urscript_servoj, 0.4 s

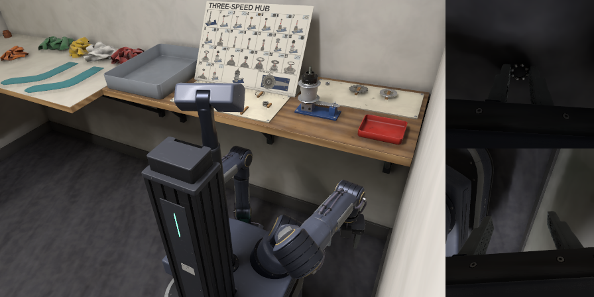R joints -5 -41 -24 135 -36 80 -28, 144 -355 537, 0 -1 -100, 34 -94 1, 72. L joints -4 97 -17 91 29 -6 -113, 364 152 20, 0 0 -100, -100 0 0, 24. Torso joints 31. Base. Camera -661 -476 1501, 67 46 -58, 51 -86 -9
servoj([-0.0926, -0.7192, -0.4166, 2.3630, -0.6265, 1.3924, -0.4901]) # right
rq_move(88) # right
servoj([-0.0693, 1.6866, -0.2969, 1.5802, 0.5118, -0.1061, -1.9761]) # left
rq_move(199) # left
set_torso([0.031])
set_base([0.000, 0.000, 0.0000])

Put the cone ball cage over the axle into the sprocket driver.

servoj([-0.1036, 1.5922, -0.2944, 1.6839, 0.5024, -0.1086, -1.9613]) # left
rq_move(208) # left
